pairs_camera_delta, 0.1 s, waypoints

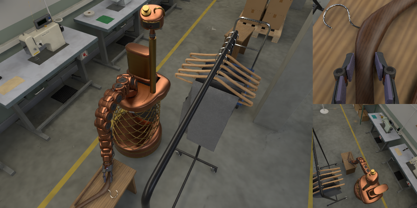R -370 585 1613, 0 99 15, -100 0 -1, 37. Camera 2095, 1 -66 -75

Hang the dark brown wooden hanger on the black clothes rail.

position x=+0 y=-7 z=-8 rotation rx=-0.4 ry=+0.2 rz=+0.2 grip=-37
